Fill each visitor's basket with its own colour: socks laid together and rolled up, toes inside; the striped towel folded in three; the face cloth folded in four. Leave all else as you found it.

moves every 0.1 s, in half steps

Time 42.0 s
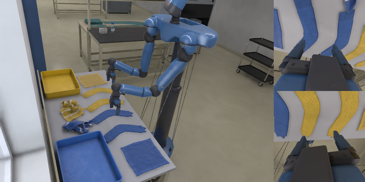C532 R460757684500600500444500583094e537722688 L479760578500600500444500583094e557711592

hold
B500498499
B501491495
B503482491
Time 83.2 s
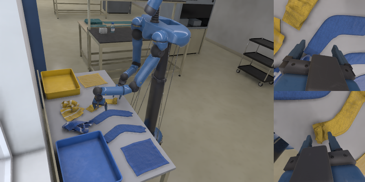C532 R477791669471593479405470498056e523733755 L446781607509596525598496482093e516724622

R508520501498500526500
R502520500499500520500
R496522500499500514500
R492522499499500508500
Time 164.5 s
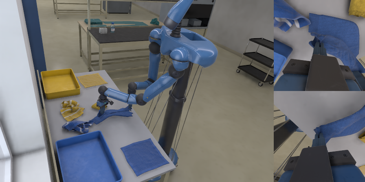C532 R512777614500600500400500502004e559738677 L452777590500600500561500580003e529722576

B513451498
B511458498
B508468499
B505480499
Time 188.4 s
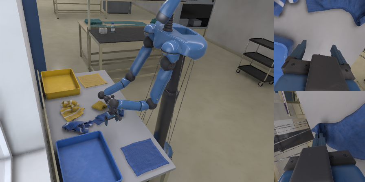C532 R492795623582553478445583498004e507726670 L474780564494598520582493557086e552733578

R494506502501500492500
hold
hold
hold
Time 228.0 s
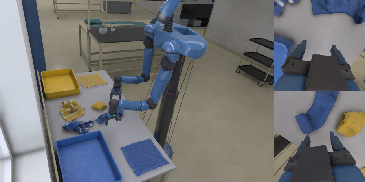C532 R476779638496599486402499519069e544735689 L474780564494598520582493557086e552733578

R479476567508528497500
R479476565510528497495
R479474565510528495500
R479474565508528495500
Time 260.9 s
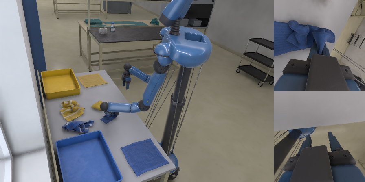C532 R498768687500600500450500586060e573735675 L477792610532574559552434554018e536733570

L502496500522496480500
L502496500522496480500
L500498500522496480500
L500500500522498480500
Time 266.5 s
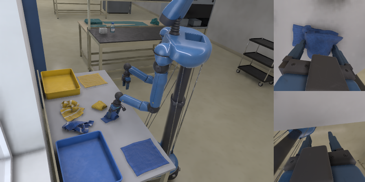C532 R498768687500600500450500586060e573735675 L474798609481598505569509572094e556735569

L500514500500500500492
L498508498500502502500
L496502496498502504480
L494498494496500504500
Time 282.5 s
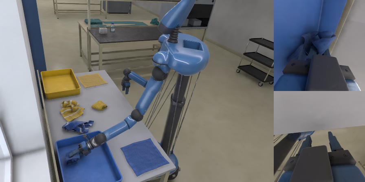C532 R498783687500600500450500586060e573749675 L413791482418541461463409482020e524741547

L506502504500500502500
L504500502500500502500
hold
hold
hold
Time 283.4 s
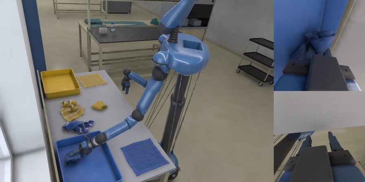C532 R498783687500600500450500586060e573749675 L414791483419543461461410481031e525742549

L510496507505500490500
L510496505505500488506
L510496505505500488500
L512496505505500488500
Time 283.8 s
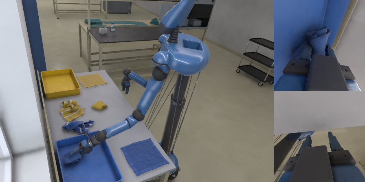C532 R498783687500600500450500586060e573749675 L416791484423551463454414478046e526743550

L516496507507500488500
L521494510507500488505
L525494512505500488500
L527492512505500488500
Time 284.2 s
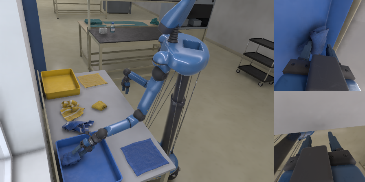C532 R498783687500600500450500586060e573749675 L421790486428560465446420474051e529744551

L527490512507500488500
L527488514507500486503
L529486514505500486500
L531482514507500486500
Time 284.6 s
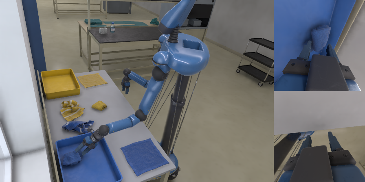C532 R498783687500600500450500586060e573749675 L427787489434568468439427471054e532745553

L531478514507500486500
L529472514507500486503
L527464514505500488500
L527454512505500490500
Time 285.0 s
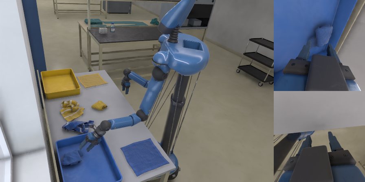C532 R498783687500600500450500586060e573749675 L433781492441575471432434467057e534746554

L527446514505500490500
L525440512505500490503
L517446509503500492500
L512460505502500494500
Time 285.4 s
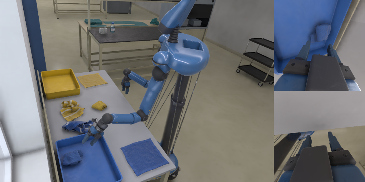C532 R498783687500600500450500586060e573749675 L439769495446580473428440465060e533746554

L506478502
hold
hold
L500500500
L500502502500500500492
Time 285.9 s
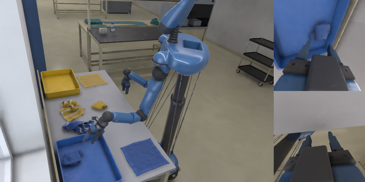C532 R498783687500600500450500586060e573749675 L440766495447581474427441465060e533745553

L496514504502500496500
L491528507505500492478
L487544511505500486500
L485556513507500482473
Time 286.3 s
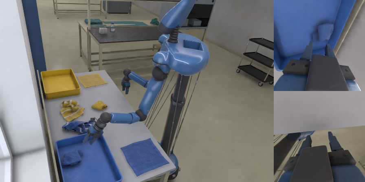C532 R498783687500600500450500586060e573749675 L438772497452585476424447463038e530745553

L483558511509500483500
L483552509509500483490
L485548509507500484500
L485544507507500486495
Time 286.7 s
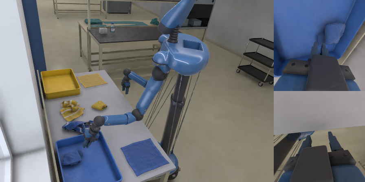C532 R498783687500600500450500586060e573749675 L434784499464591482418459460014e524742550

L482542505507500486500
L482538503507500486497
L484534501507500486500
L488530499505500486495
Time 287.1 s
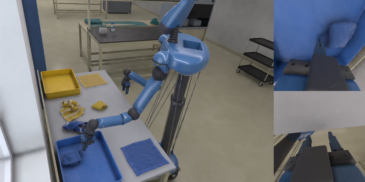C532 R498783687500600500450500586060e573749675 L430793499473596487414471458002e516737546

L492526499505500490500
L496522500505500492500
L498518498502500494500
L498514498
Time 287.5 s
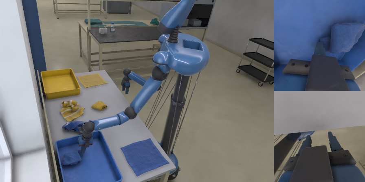C532 R498783687500600500450500586060e573749675 L429798499480597490412478458000e510734544

L498510500500500498500
L500506500502500498500
hold
hold
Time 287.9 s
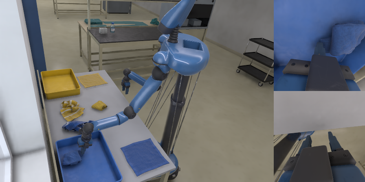C532 R498783687500600500450500586060e573749675 L429800499481598491412479457000e509733543

hold
L500502500
L498504500
L494502498
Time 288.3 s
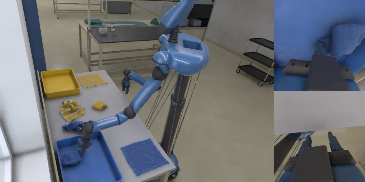C532 R498783687500600500450500586060e573749675 L428801499481598491412479457000e509733543

L492502495
L490502493
L489500491498500502500
L487498489
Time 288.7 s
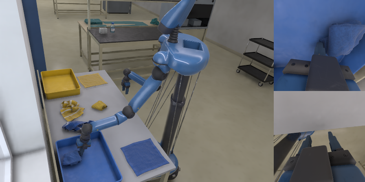C532 R498783687500600500450500586060e573749675 L426801497480598490412478458000e507731542

L485498489
L483498485500500502500
L481500483
L479500482498500502500
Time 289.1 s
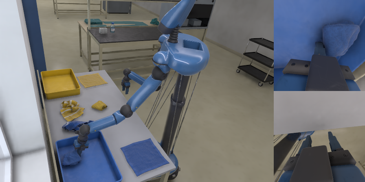C532 R498783687500600500450500586060e573749675 L423801494480597490412477458000e503727539

L479498480
L483498483500500502500
L487498487
L494500494
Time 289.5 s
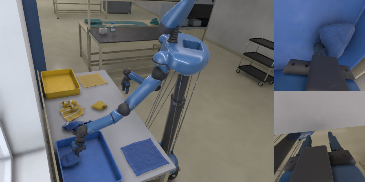C532 R498783687500600500450500586060e573749675 L419801491478597490413476458000e498721536

hold
L500500500
hold
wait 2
L504498500
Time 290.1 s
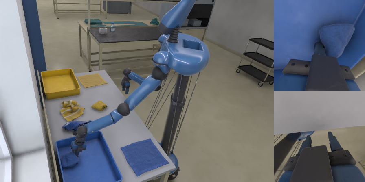C532 R498783687500600500450500586060e573749675 L419801491478597489413476458000e497720535

L506494502
L510486505
L512478507500500502510
L513472509498502502507
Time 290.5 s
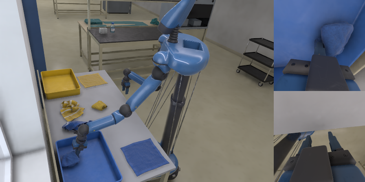C532 R498783687500600500450500586060e573749675 L421797492478597489413475458000e501725537

L513464509498504502509
L511454511498504504500
L511448513496504506506
L513448515496506506500
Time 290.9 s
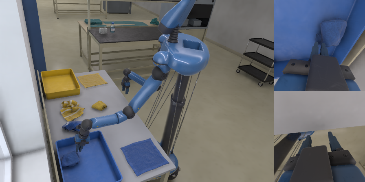C532 R498783687500600500450500586060e573749675 L423787494474596487412471462012e507731541

L517448517494508506507
L522448522491512507500
L528450528489516507508
L534450533487520509500
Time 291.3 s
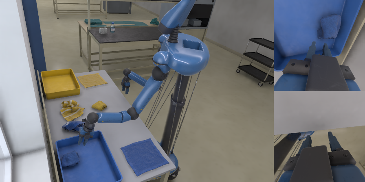C532 R498783687500600500450500586060e573749675 L429775500467593483411464473027e515737546

L535450537487520509503
L532460532489516507500
L524472524492512505500
L513486513
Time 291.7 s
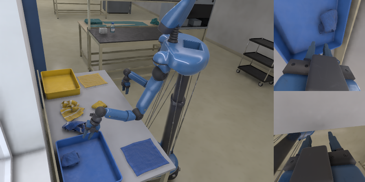C532 R498783687500600500450500586060e573749675 L435767506460590481411457486030e524742552

hold
hold
hold
hold
hold
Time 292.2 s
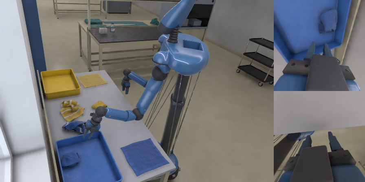C532 R498783687500600500450500586060e573749675 L435767506460590481411458486030e525743553

B501497502
B504491508
B507483517
B511474525
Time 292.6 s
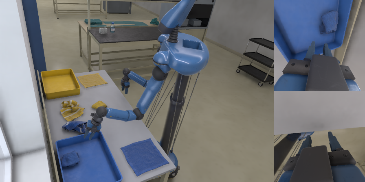C532 R496782688500600500448500585060e571749679 L437768505461590480411458484030e525743555

B515465533
B518458541
L500496506 B521452547
B524447552
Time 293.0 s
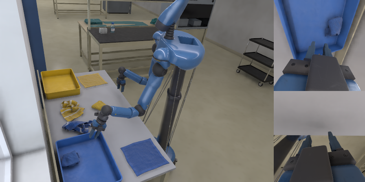C532 R486783695500600500439500579060e559749695 L446767507463590476413458475030e529743567

B526444556
B527441560
B528439561
B528439561
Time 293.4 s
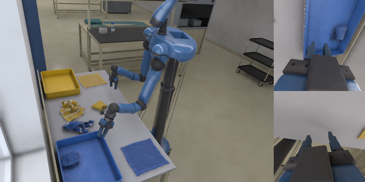C532 R464783704500600500425500566060e538749717 L462767513469590469420458458030e532743585

B528440560
B527442558
B525445555
B523450550
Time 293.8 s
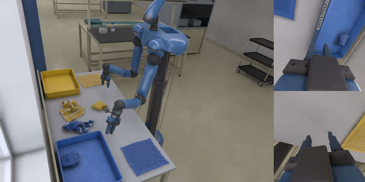C532 R442783709500600500414500551060e514749734 L475767520475590464429457445030e531743604

B520455544
B516462537
B512470530
B509478522
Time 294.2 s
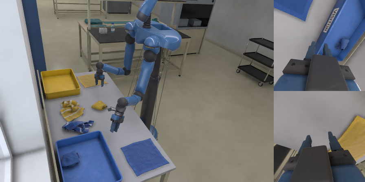C532 R428783710500600500409500541060e496749743 L482767526479590461435458437030e528743616

B506487513
B502495505
hold
hold
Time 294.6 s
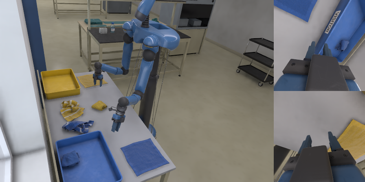C532 R425783709500600500408500539060e492749745 L484767527480590461437458435030e527743618

hold
hold
hold
hold
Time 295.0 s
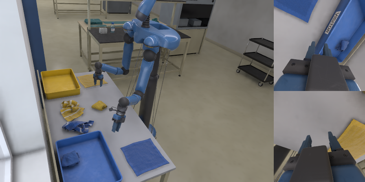C532 R425783709500600500408500539060e492749745 L484767527480590461437458435030e528743618

hold
hold
R502498496500502500503
R505498484498508502500
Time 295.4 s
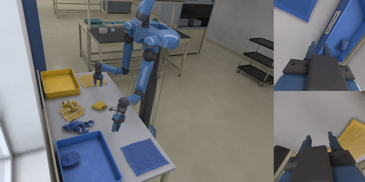C532 R426783709500600500408500539060e492749745 L484767527480590461437458435030e527743618

R508496469498514502508
R514494449498524502500
R519492433496532502504
R521490427494534502500
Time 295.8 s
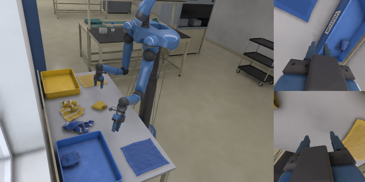C532 R428781698498600498416499555072e491749743 L484767527480590461437458435030e527743618

R519490429494536502505
R517494435494536502500
R516496439494534502504
R516496441494534502500
